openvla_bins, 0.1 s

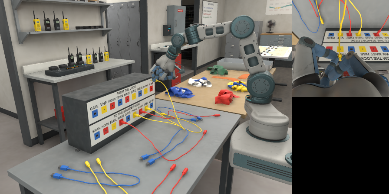R 63 -93 1275, -41 73 54, -91 -25 -34, 22, tips 0 -25 127, -23 0 98, 0 17 155, -18 0 156. Base. Camera 571, -2 -95 -31

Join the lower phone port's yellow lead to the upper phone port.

128 132 129 128 128 128 12 128 128 128 128 128 128 128 128 128 128 128 128 128 128 128
